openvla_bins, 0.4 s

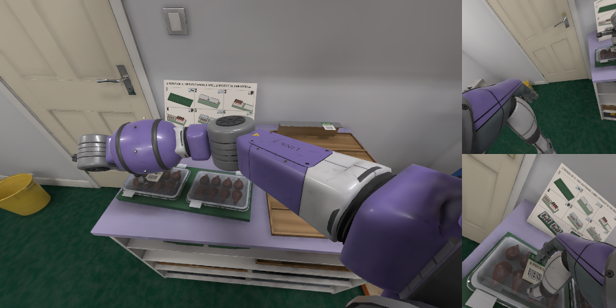R -275 70 552, 0 73 68, 23 -66 71, 50, tips 15 15 125, 24 78 126, 6 82 126, -10 40 66. L -531 221 11, 0 73 68, 57 56 -61, 96, tips 15 12 123, 21 -106 124, 4 -106 125, -13 -107 122. Base. Head -34 42. Camera 1283, 0 -74 -67

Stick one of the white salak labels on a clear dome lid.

127 125 121 126 128 128 125 128 128 128 128 128 128 127 126 128 128 128 128 128 128 128 128 128 128 255 128 128 128 128 128 128 128 128 128 128 128 128 128 128 128 128 128
